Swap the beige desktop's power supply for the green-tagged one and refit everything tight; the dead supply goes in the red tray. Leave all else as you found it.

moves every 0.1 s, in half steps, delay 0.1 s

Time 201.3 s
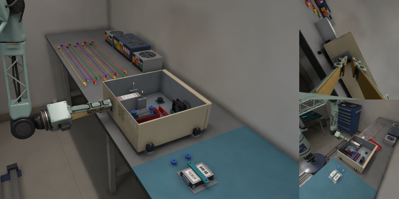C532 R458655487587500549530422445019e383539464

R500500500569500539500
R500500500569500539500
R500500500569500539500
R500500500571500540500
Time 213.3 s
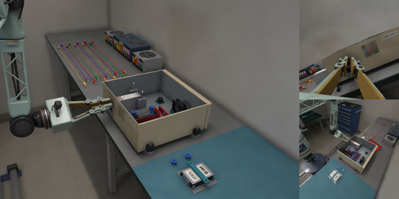C532 R458653486588500548543545422013e383536463

R495500507429500460500
R495500507429500460500
R496502505429498460500
R496504505431496461500
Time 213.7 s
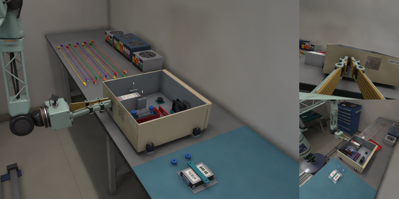C532 R457652488588500548547486413013e382535463

R496504505431500461500
R496504505431502461500
R497506503429500462500
R497506503429498462500
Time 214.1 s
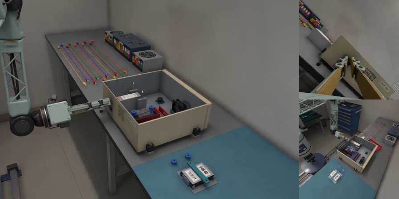C532 R457653489588499548535432435013e381537463

R497506501430500463500
R497508501431500461500
R497508501429500460500
R500508500427500461500
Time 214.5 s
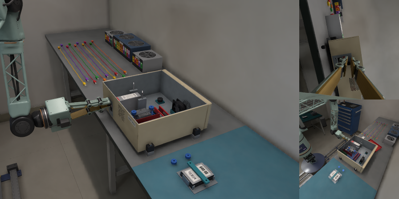C532 R456655490587499549510402480013e381538464

R501508498427502461500
R501508498429500460500
R501508496427500460500
R501506496427502461500
